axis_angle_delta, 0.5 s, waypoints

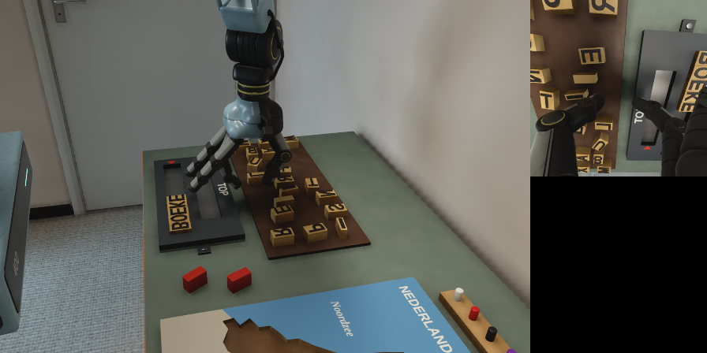R 563 253 65, -3 0 -100, -99 14 2, 43, tips 0 -35 176, 30 122 159, 0 32 178, -30 123 159. Camera 284 -516 536, 32 81 -50, 93 -37 1

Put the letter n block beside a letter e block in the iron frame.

position: 14.0 -4.5 -0.4; rotation: 0.29 0.57 -0.77 1.2; gripper: 4.5; thumb: 0.0 -0.1 0.0; index: 0.0 0.3 -0.3; middle: 0.0 0.0 0.0; ring: 0.0 0.2 -0.2
